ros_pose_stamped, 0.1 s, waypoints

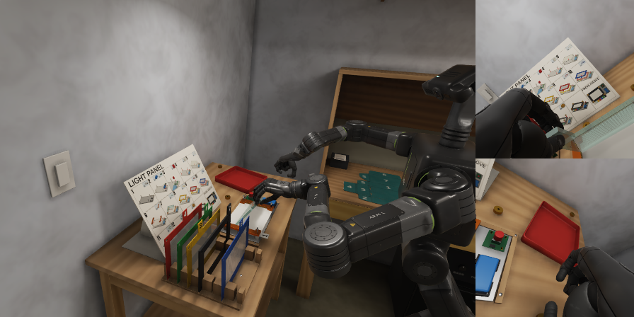R 525 -160 120, 1 0 -100, 97 -25 1, 18, tips 17 24 107, 17 70 107, 6 43 74, -10 41 66, -22 39 59. L 517 151 146, 53 7 -85, -84 -8 -53, 2, tips 15 -40 124, 21 -57 125, 4 -57 125, -12 -52 122, -27 -54 110. Base. Camera 217 967 656, 41 -83 -37, -88 -47 6
right_pose: {position: {x: 0.5246, y: -0.1597, z: 0.1197}, orientation: {x: 0.791, y: 0.611, z: 0.002, w: 0.003}}
right_gripper: {position: 0.0178}
right_thumb: {thumb_x: 0.0169, thumb_y: 0.0238, thumb_z: 0.1067}
right_index: {index_x: 0.0169, index_y: 0.0699, index_z: 0.1074}
right_middle: {middle_x: 0.0065, middle_y: 0.0433, middle_z: 0.0737}
right_ring: {ring_x: -0.0097, ring_y: 0.0406, ring_z: 0.0659}
right_little: {little_x: -0.0216, little_y: 0.0394, little_z: 0.0593}
left_pose: {position: {x: 0.5168, y: 0.1508, z: 0.1460}, orientation: {x: -0.713, y: 0.644, z: -0.182, w: 0.210}}
left_gripper: {position: 0.0023}
left_thumb: {thumb_x: 0.0145, thumb_y: -0.0398, thumb_z: 0.1239}
left_index: {index_x: 0.0206, index_y: -0.0567, index_z: 0.1248}
left_middle: {middle_x: 0.0036, middle_y: -0.0575, middle_z: 0.1248}
left_ring: {ring_x: -0.0123, ring_y: -0.0519, ring_z: 0.1219}
left_little: {little_x: -0.0274, little_y: -0.0539, little_z: 0.1096}
base: {forward: 0.0000, left: 0.0000, turn_left: 0.000}

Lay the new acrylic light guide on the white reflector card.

right_pose: {position: {x: 0.5249, y: -0.1600, z: 0.1203}, orientation: {x: 0.791, y: 0.611, z: 0.002, w: 0.003}}
right_gripper: {position: 0.0191}
right_thumb: {thumb_x: 0.0171, thumb_y: 0.0240, thumb_z: 0.1067}
right_index: {index_x: 0.0165, index_y: 0.0699, index_z: 0.1073}
right_middle: {middle_x: 0.0065, middle_y: 0.0438, middle_z: 0.0734}
right_ring: {ring_x: -0.0097, ring_y: 0.0406, ring_z: 0.0653}
right_little: {little_x: -0.0214, little_y: 0.0394, little_z: 0.0593}
left_pose: {position: {x: 0.5031, y: 0.1508, z: 0.1317}, orientation: {x: -0.700, y: 0.633, z: -0.219, w: 0.248}}
left_gripper: {position: 0.0000}
left_thumb: {thumb_x: 0.0161, thumb_y: -0.0594, thumb_z: 0.1157}
left_index: {index_x: 0.0200, index_y: -0.0429, index_z: 0.1190}
left_middle: {middle_x: 0.0046, middle_y: -0.0513, middle_z: 0.1221}
left_ring: {ring_x: -0.0123, ring_y: -0.0523, ring_z: 0.1218}
left_little: {little_x: -0.0274, little_y: -0.0536, little_z: 0.1096}
base: {forward: 0.0002, left: -0.0002, turn_left: 0.001}
